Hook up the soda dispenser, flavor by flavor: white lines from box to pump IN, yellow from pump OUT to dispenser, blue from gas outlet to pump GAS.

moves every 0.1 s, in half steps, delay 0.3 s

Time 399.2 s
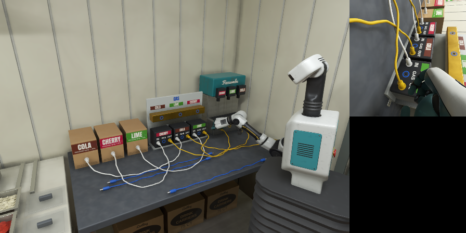C522 R578672621485565574402499481012t517528606i517566608m506543574r490541566l479539559e660672543

R567498485498542501500
R567498485499542498500
R564498484499542498500
R562496484500542500500
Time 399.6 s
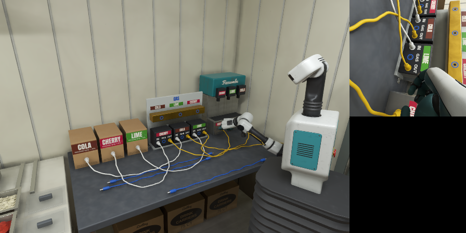C522 R593672618505566575400498509012t517528606i517566608m506543574r490541566l479539559e668675538

R565498486498542501500
R565498486497542499500
R565498486499542498500
R565498486499542498500
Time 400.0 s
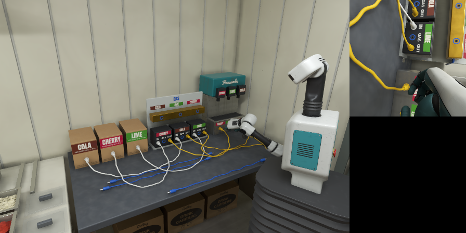C522 R607672615526567570407498536012t517528606i517566608m506543574r490541566l479539559e672677534

R567496487500542500500
R569496486498542501500
R571498486498542501500
R575498487497542499500
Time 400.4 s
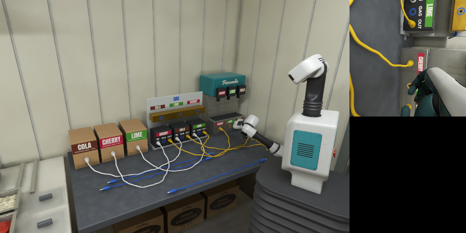C522 R620672613544567560420498561012t517528606i517566608m506543574r490541566l479539559e674678532

R577500486499542498500
R583502484499542498500
R589510482498540501500
R589526484498538501500
